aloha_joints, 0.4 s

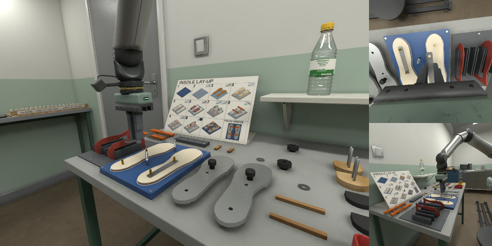R joints -20 51 35 88 -34 52 68, 468 397 84, 0 0 -100, 2 100 0, 15. Torso joints 511. Base. Camera 171 -1 222, 78 58 -22, 59 -81 -3
[-0.345, 0.883, 0.615, 1.538, -0.601, 0.916, 1.180, 0.13, 0.511, 0.000, 0.000, 0.000]

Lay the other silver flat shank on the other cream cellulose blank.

[-0.399, 0.957, 0.590, 1.538, -0.650, 0.842, 1.246, 0.00, 0.510, 0.000, 0.000, 0.000]
